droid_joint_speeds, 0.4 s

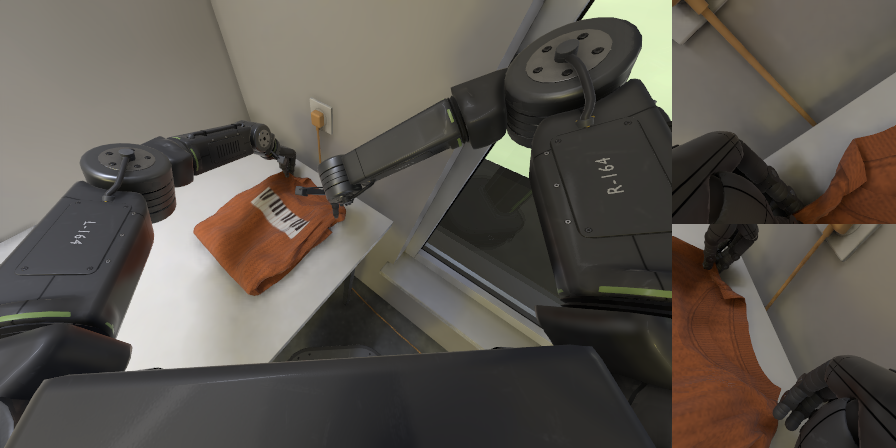R joints 108 14 -128 108 -116 62 -65, 494 -26 848, -11 3 -99, 98 -19 -11, 32, tips 12 16 104, 17 62 106, 3 62 105, -11 62 102, -23 63 92. L joints 84 18 -112 47 107 -36 -8, 689 122 800, -7 4 -100, -84 54 8, 0, tips 11 -29 105, 18 -42 105, 2 -42 106, -11 -39 102, -23 -40 92. Torso joints 668. Base. Head -3 56. Camera 126 -3 1326, 55 -3 -83, -5 -100 0

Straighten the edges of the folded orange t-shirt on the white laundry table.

[-0.09, 0.13, -0.03, 0.18, -0.54, -0.12, -0.13, 0.59, 0.000, 0.000, 0.000, 0.000, 0.000, 0.000, 0.000, 0.000, 0.000, 0.000, 0.000, 0.000, 0.000, 0.000, 0.000, 0.00, 0.00, 0.00, 0.00, 0.00, 0.00, 0.00, 1.00, 0.000, 0.000, 0.000, 0.000, 0.000, 0.000, 0.000, 0.000, 0.000, 0.000, 0.000, 0.000, 0.000, 0.000, 0.000, 0.000, 0.000, 0.000, 0.000, 0.00, 0.00]
